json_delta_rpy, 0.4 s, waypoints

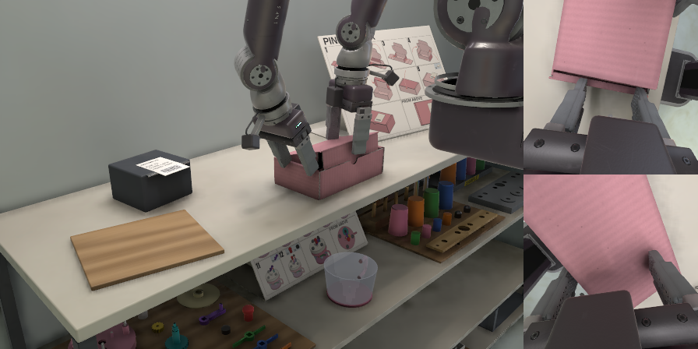R 425 -12 84, 4 4 -100, 94 -33 3, 94. L 431 126 69, 1 -46 -89, -100 -3 1, 60. Base. Camera -221 797 404, 70 -62 -36, -67 -74 -3

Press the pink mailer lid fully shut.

{"right": {"position": {"x": -48.9, "y": -0.2, "z": 0.1}, "rotation": {"roll": 0.7, "pitch": 2.2, "yaw": -0.4}}, "left": {"position": {"x": -0.4, "y": -1.4, "z": -13.3}, "rotation": {"roll": 1.2, "pitch": -0.5, "yaw": 0.2}}, "base": {"forward": 0.0, "left": -0.1, "turn_left": 0.0}}
